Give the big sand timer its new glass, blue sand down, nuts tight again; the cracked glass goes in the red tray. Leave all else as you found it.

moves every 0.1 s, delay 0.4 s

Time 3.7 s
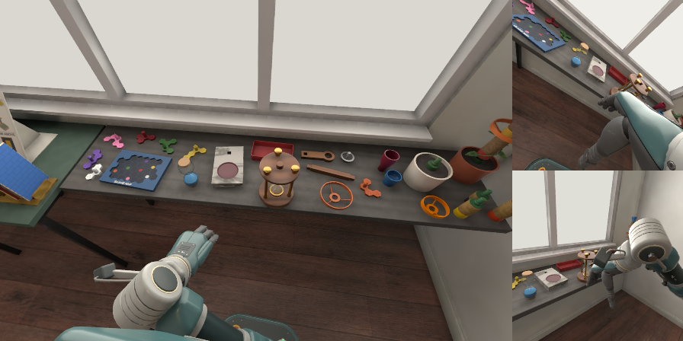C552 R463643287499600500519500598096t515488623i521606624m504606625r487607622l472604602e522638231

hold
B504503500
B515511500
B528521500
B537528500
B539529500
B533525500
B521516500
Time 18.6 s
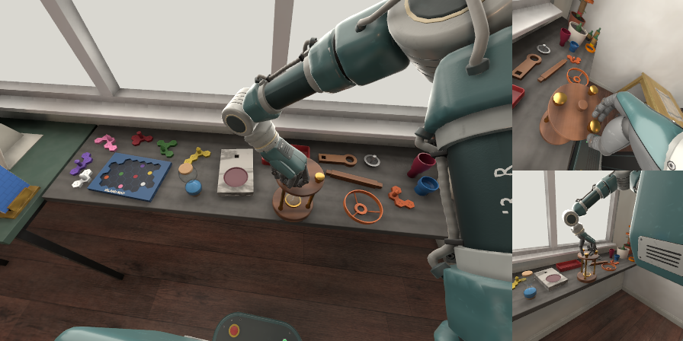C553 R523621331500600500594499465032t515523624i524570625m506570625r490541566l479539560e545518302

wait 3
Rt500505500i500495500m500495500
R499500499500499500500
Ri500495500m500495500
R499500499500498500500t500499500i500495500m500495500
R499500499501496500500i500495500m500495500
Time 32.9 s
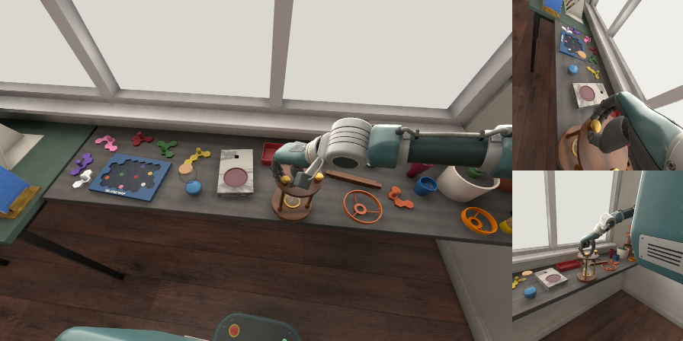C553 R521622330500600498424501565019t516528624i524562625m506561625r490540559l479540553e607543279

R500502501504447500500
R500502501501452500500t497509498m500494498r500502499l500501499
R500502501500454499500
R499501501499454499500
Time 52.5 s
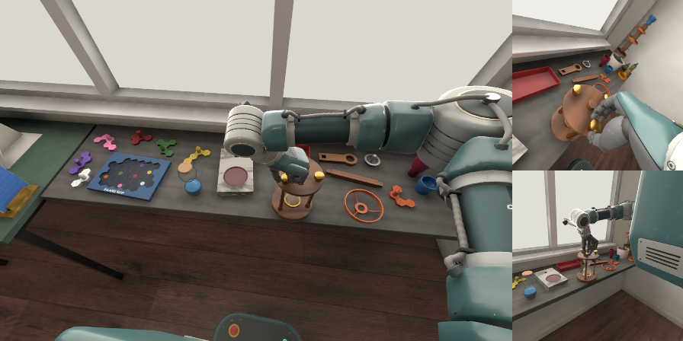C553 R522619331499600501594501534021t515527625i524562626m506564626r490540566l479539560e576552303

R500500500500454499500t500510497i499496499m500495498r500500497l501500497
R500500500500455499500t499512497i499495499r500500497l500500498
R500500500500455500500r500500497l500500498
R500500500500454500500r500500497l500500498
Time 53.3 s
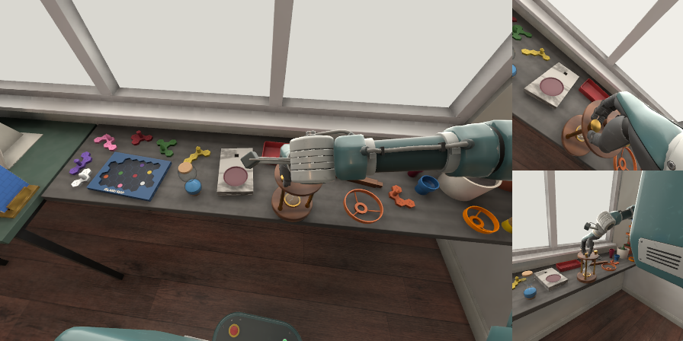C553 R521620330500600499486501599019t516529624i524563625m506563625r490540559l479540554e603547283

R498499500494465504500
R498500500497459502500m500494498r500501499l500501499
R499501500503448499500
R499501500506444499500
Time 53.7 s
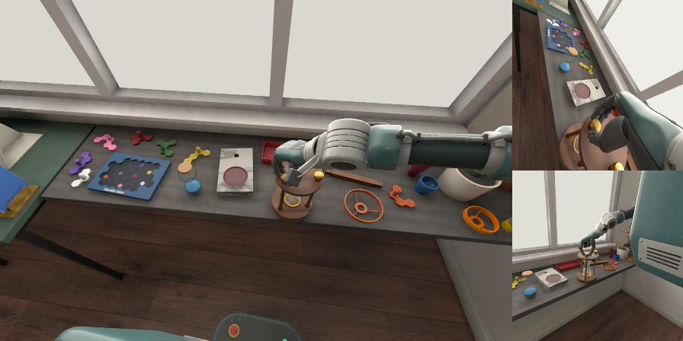C553 R521620330500600499432501573019t516530624i524563625m506563625r490540558l479541552e607544278

R499501500503448500500r500502499
R499501500501452500500
R499501500500453500500
R498501499500454499500
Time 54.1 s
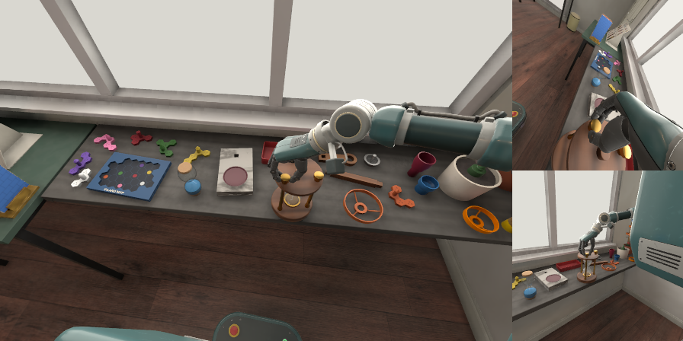C553 R521620330501600497400501508019t516530624i524563625m506563625r490541557l478542551e604553283

R498501499499457499500
R498501499499465499500
R498501499500475499500
R498501499500487499500
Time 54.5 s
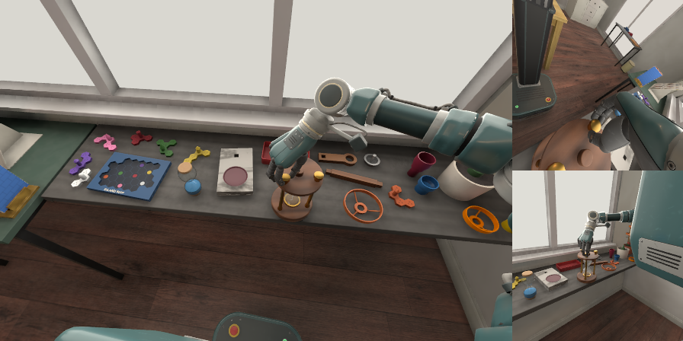C553 R521620330500600500420500440019t516530624i524563625m506563625r490543556l478542551e593559293

hold
Rt497510497m500495498
hold
R499500499500500500500
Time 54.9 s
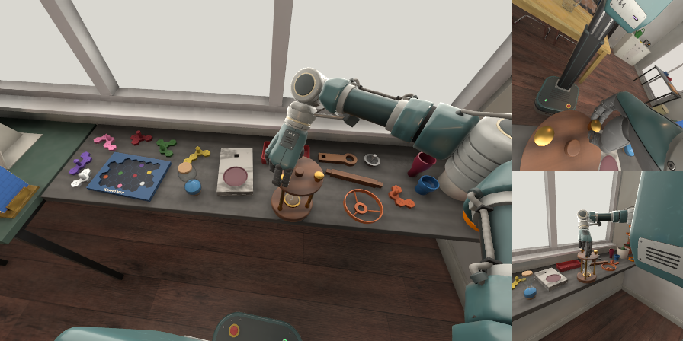C553 R521620330500600500454500411019t516529624i524563625m506563625r490543556l478542551e585560298

hold
hold
hold
R499500499
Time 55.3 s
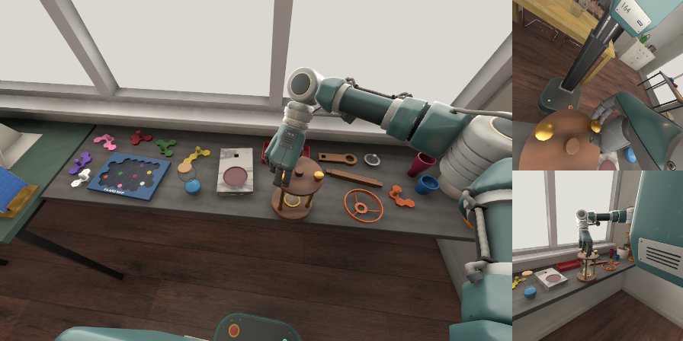C553 R521620330500600500456500410019t515529624i524563625m506563625r490543556l478542551e585560298

hold
hold
hold
R498500499500501499500t499509498i500496499
R498501499500503499500t500504499i500498499m500498499
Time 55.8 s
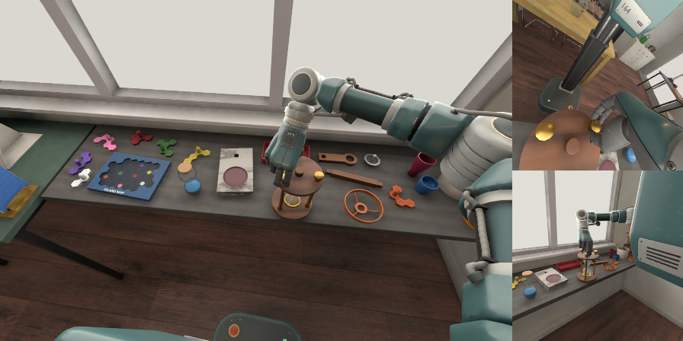C553 R522620330500600500456500410019t514529624i524563625m506563625r490543556l478542551e585560298

R498501499500504499500t500499500i500501500m500501500
R499500499500508500500t500499500
R499500499500518500500t500499500i499502500m500502500
R499500499500529500500t500498500i500503500m500503500
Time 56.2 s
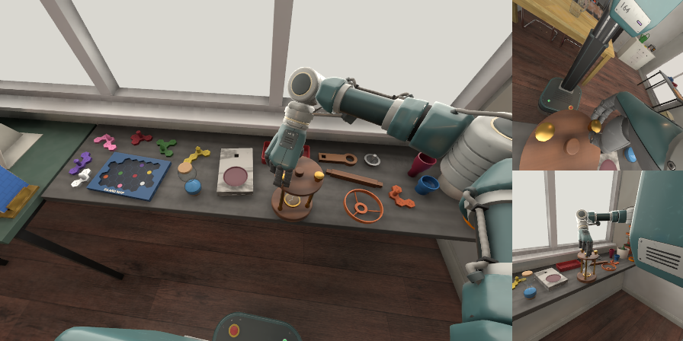C553 R522620330501600500454500411019t514529624i524562625m506563625r490543556l478542551e585560298

R500500499500540500500t500497500i500504500m500504500e529500479
R500499500500549500500t500497500
R500498500500554501500t500499500i500503500m500502500r500499502l500499501e536491469
R499499500501553501500t501500500r500498506l500500503
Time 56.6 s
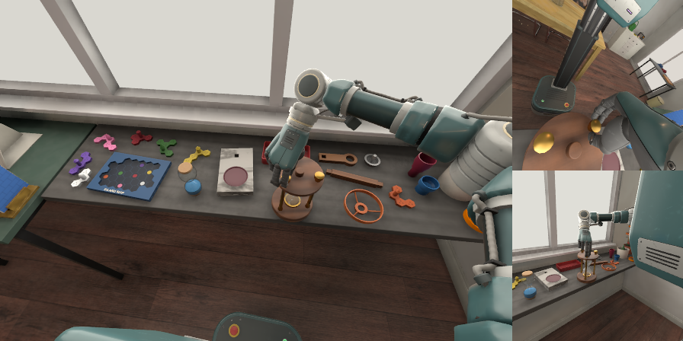C553 R522620330501600499432500426024t514527624i524565625m506566625r490543556l478542551e591561294

R499498500501547501500r500499505l500499504e523483476
R499498500500541501500r500499503
R499500499500538500500r500500502l501498505e509477488
R498501498500535500500r500500502l501498503
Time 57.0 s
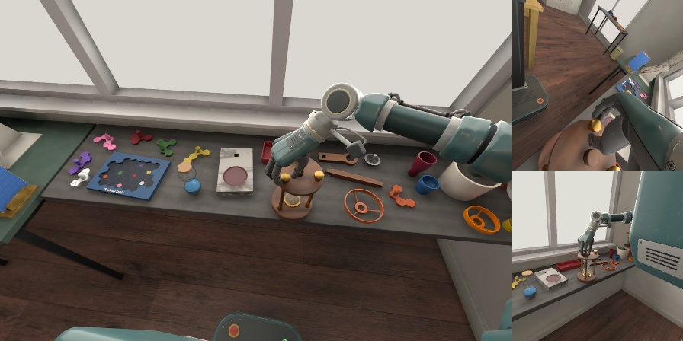C553 R521619330501600499400501494030t514524624i524569625m506569625r490542558l478541552e604556282

R498499499500532501500r500500502l501499503e500482497
R499499499500531501500r500500502
R499500499499533500500r500500502
R499500499499537500500r500500502l500500501
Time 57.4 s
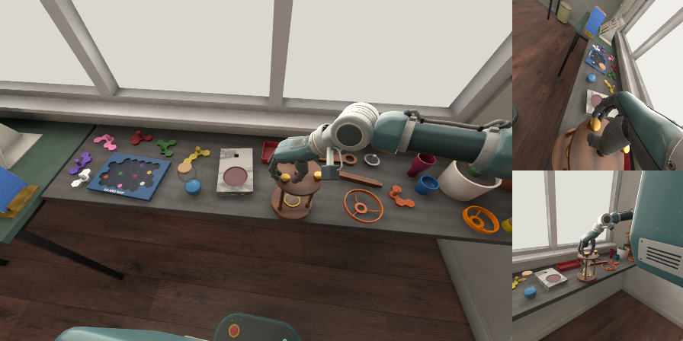C553 R521620330501600499413501550030t515525624i524569625m506569625r490541563l479539558e608548277

R498499500500539500500
R498499500501544500500r500499501
R498500499500551500500e475511528
R498500499500554500500
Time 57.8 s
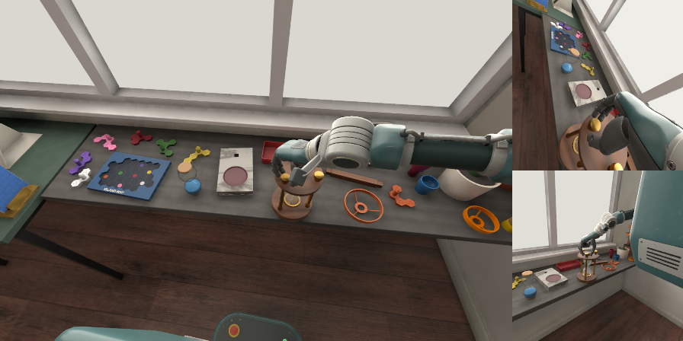C553 R521620330500600498448502585030t515525624i524569625m506569625r490541565l479539559e607547278

R498499500500555500500e458507535
R498500499500555500500
R498500498499554499500
R499500498499544499500
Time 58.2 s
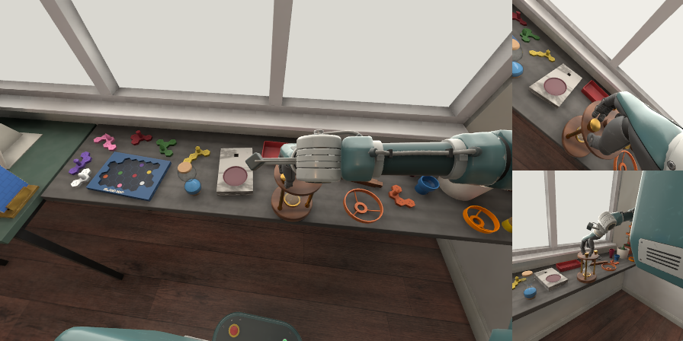C553 R521619331498600500517501599030t515525624i524569625m506569625r490540566l479539560e597552289

R499499498499531499500
R499499498499517500500
R499500499499507500500
R499500499
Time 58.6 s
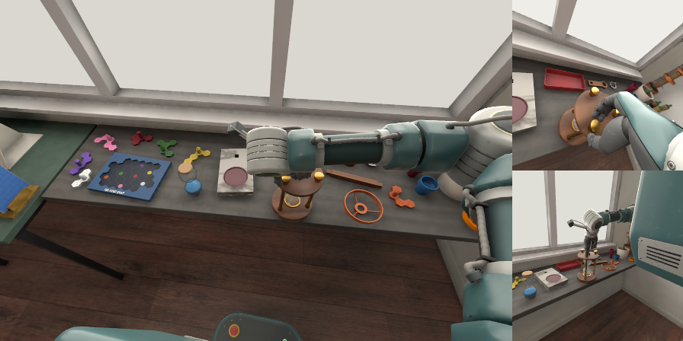C553 R521620331498600501580500560030t515525624i524569625m506569625r490540566l479539560e582560300

hold
hold
hold
hold
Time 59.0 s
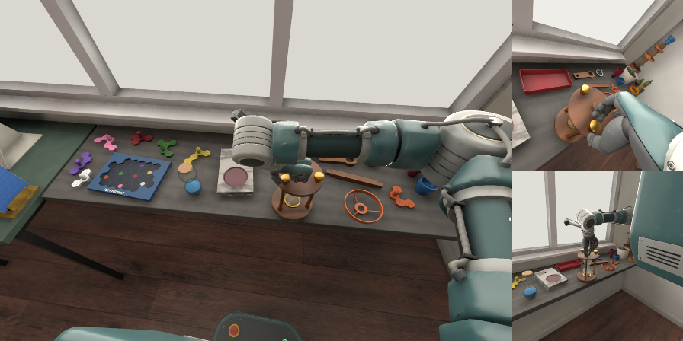C553 R521619330499600501589501546030t515525624i524569625m506569625r490540566l479539560e579562301

R499500500
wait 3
R499500499500498500500t500504500i500496500m500496500e500496500
R499500499501494500500i500495500m500495500e503491499
R499499499501485500500t500504500i500495500m500495500
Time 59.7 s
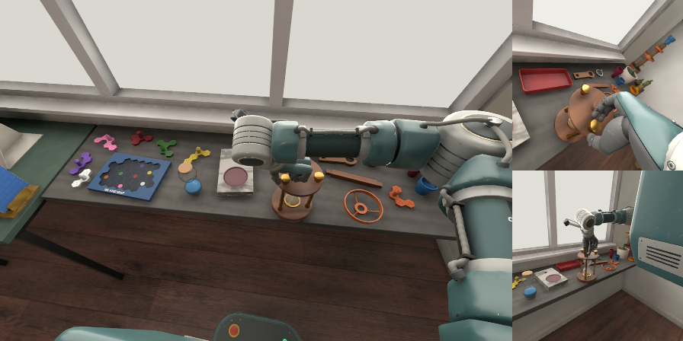C553 R521620331499600500589501546030t515525624i524569625m506569625r490540566l479539560e578562301

R499500499500475499500t500504500i500495500m500495500
R500500499500463499500t500499500i500495500m500499500e525485487
R500500499500454500500i500495500
R500500499500450500500t500504499i499499499m500498499
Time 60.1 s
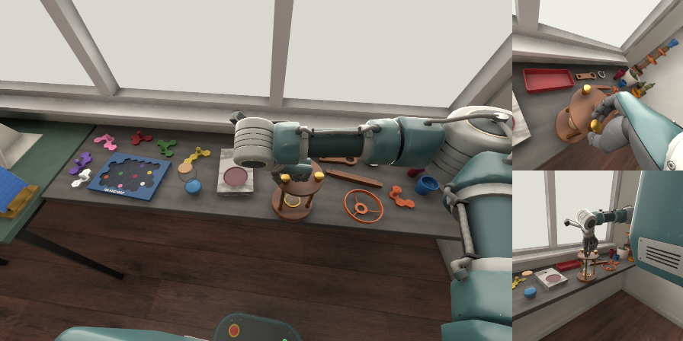C553 R521620331499600501585501552023t515527624i524565625m506565625r490540566l479539560e579560301

R499500499500448500500t500510498i499498499m500496499r500500498l500500498e540491468
R499500499500448500500t500514497i499495498m500494498r500500497l501500497
R499499499501449500500r500500497e533488467
R499499500501453500500i499493498r500500497l501501497
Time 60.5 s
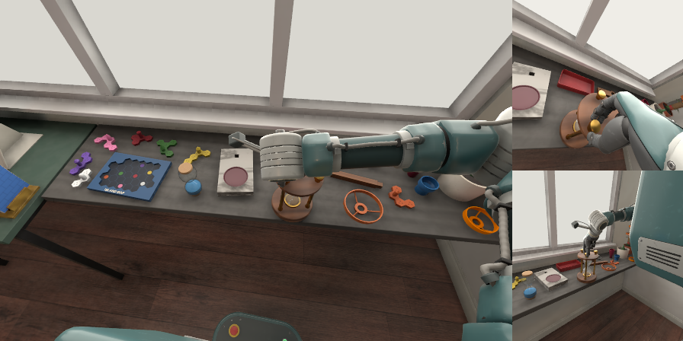C553 R522620331499600500542501591022t516526624i524562626m506564625r490540566l479539560e589554295

R499499500500458500500t499511497m500494498r500500497
R499499500500462501500r500500497l500500498
R499499500500466501500r500500497l500500498
R500499500500469500500
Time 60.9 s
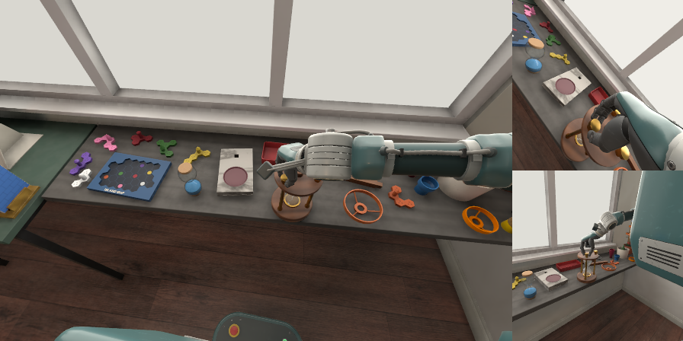C553 R521620330500600499459501591019t516529624i524563626m506563625r490540562l479539556e606548280

R499499500500470500500r500501497l500501498
R499499500500468500500e499522504
R499499500500465500500e500540505
R499499499500462500500r499501499l500501499
